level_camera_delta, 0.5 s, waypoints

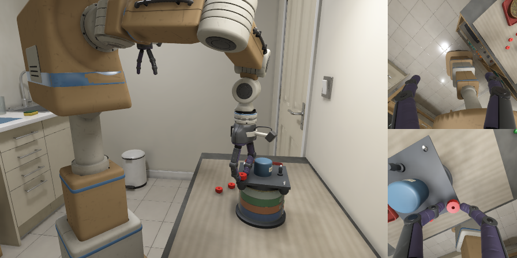R 133 299 632, -1 100 0, -66 -1 -75, 30, tips 0 -24 146, 0 23 147. L -215 23 1126, 0 100 0, 65 0 -76, 126, tips 0 75 146, 0 -74 147. Base. Camera 467, 0 25 97, 100 2 0

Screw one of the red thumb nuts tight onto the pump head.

R500500500501388499489t500506500i500495500 L500500500 B500500500
